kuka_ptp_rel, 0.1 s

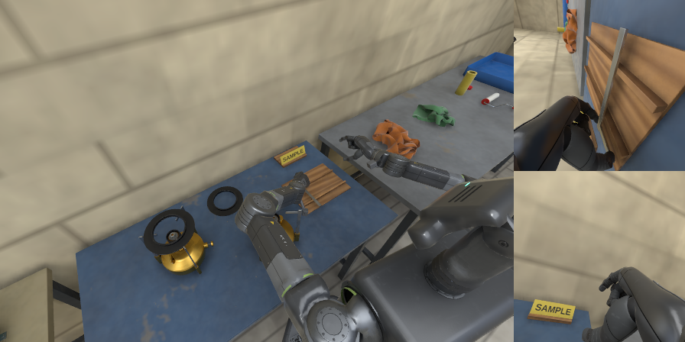R joints 36 63 -44 116 3 -36 88, 558 -261 213, 65 32 -69, 76 -16 63, 46, tips 15 5 124, 15 88 126, 6 44 74, -10 41 66, -22 39 59. L joints 86 6 -125 71 12 -20 42, 608 -58 24, 70 10 -71, -14 99 -1, 34, tips 15 -13 124, 15 -80 125, 6 -44 68, -10 -40 60, -21 -40 54. Torso joints 360. Base. Camera -21 355 939, 64 -23 -74, -39 -92 -5

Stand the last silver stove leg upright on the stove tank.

R: PTP_REL {A1 -0.05, A2 -0.02, A3 0.01, A4 -0.02, A5 -0.07, A6 0.02, A7 0.03}
R: GRIP(45.3)
L: PTP_REL {A1 0.22, A2 0.14, A3 0.19, A4 0.21, A5 1.17, A6 0.11, A7 -1.01}
L: GRIP(18.6)
L: SET_middle({middle_x 0.0, middle_y -1.0, middle_z -0.8})
L: SET_ring({ring_x 0.0, ring_y -0.9, ring_z -0.6})
